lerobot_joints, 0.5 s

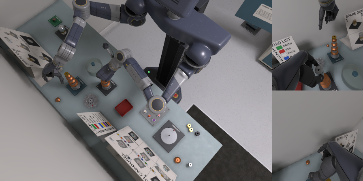R joints 43 98 -83 76 61 -79 94, 659 -276 275, 27 23 -94, 63 -78 -1, 48, tips 15 4 125, 15 89 126, 6 43 74, -10 41 66, -21 39 59. L joints 0 85 -81 99 46 -86 104, 434 -149 212, 0 -36 -93, -100 -1 0, 14, tips 15 -25 124, 15 -63 125, 7 -45 63, -10 -42 56, -22 -42 51. Torso joints 599. Base. Camera 633 339 1300, -23 -24 -94, -71 71 0
{"right_j1.pos": 42.8, "right_j2.pos": 98.5, "right_j3.pos": -82.5, "right_j4.pos": 76.4, "right_j5.pos": 60.6, "right_j6.pos": -78.5, "right_j7.pos": 93.7, "right_grip.pos": 50, "right_thumb_x.pos": 15.5, "right_thumb_y.pos": 3.8, "right_thumb_z.pos": 124.7, "right_index_x.pos": 15.4, "right_index_y.pos": 89.3, "right_index_z.pos": 125.6, "right_middle_x.pos": 6.3, "right_middle_y.pos": 43.5, "right_middle_z.pos": 73.9, "right_ring_x.pos": -9.8, "right_ring_y.pos": 40.6, "right_ring_z.pos": 65.6, "right_little_x.pos": -21.5, "right_little_y.pos": 39.0, "right_little_z.pos": 59.4, "left_j1.pos": -0.3, "left_j2.pos": 85.1, "left_j3.pos": -81.0, "left_j4.pos": 98.7, "left_j5.pos": 46.5, "left_j6.pos": -86.4, "left_j7.pos": 103.8, "left_grip.pos": 14, "left_thumb_x.pos": 14.8, "left_thumb_y.pos": -25.1, "left_thumb_z.pos": 124.4, "left_index_x.pos": 15.2, "left_index_y.pos": -62.6, "left_index_z.pos": 125.4, "left_middle_x.pos": 6.7, "left_middle_y.pos": -45.1, "left_middle_z.pos": 63.0, "left_ring_x.pos": -9.6, "left_ring_y.pos": -42.0, "left_ring_z.pos": 56.1, "left_little_x.pos": -21.8, "left_little_y.pos": -41.6, "left_little_z.pos": 51.4, "t1.pos": 598.5, "forward.pos": 0.0, "left.pos": 0.0, "turn_left.pos": 0.0}

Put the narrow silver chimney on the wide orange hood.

{"right_j1.pos": 42.8, "right_j2.pos": 98.5, "right_j3.pos": -82.5, "right_j4.pos": 76.4, "right_j5.pos": 60.6, "right_j6.pos": -78.6, "right_j7.pos": 93.6, "right_grip.pos": 50, "right_thumb_x.pos": 15.4, "right_thumb_y.pos": 3.8, "right_thumb_z.pos": 124.7, "right_index_x.pos": 15.5, "right_index_y.pos": 89.5, "right_index_z.pos": 125.6, "right_middle_x.pos": 6.3, "right_middle_y.pos": 43.5, "right_middle_z.pos": 73.7, "right_ring_x.pos": -9.8, "right_ring_y.pos": 41.1, "right_ring_z.pos": 65.4, "right_little_x.pos": -20.8, "right_little_y.pos": 39.5, "right_little_z.pos": 58.6, "left_j1.pos": 0.6, "left_j2.pos": 78.3, "left_j3.pos": -88.6, "left_j4.pos": 98.3, "left_j5.pos": 38.3, "left_j6.pos": -80.7, "left_j7.pos": 107.3, "left_grip.pos": 1, "left_thumb_x.pos": 16.6, "left_thumb_y.pos": -49.3, "left_thumb_z.pos": 117.2, "left_index_x.pos": 19.2, "left_index_y.pos": -39.9, "left_index_z.pos": 116.6, "left_middle_x.pos": 6.7, "left_middle_y.pos": -44.6, "left_middle_z.pos": 63.2, "left_ring_x.pos": -9.7, "left_ring_y.pos": -42.1, "left_ring_z.pos": 55.8, "left_little_x.pos": -21.3, "left_little_y.pos": -40.8, "left_little_z.pos": 51.6, "t1.pos": 598.2, "forward.pos": 0.0, "left.pos": 0.0, "turn_left.pos": 0.0}
